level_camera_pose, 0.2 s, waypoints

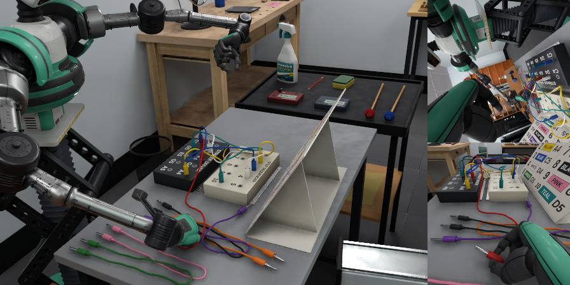R -158 737 911, -39 81 43, 74 0 67, 2, tips 17 35 124, 16 59 124, 7 45 63, -10 43 56, -22 42 51. L 25 476 1451, 24 43 -87, 96 1 27, 8, tips 15 -30 124, 15 -63 125, 6 -43 74, -10 -40 66, -22 -39 59. Base. Camera 1550, -3 46 89, 100 7 0
R460684478461581543574500567002t500500500i500500500m500500500r500500500l500500500 L506619613524543413596501527008t500500500i500500500m500500500r500500500l500500500 B500500500

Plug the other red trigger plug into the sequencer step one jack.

R461685477450568554574500568000t501512496i502490497r500499500l501499500 L506619612524543413596501527009i500500501r500499498l501499499 B500501500
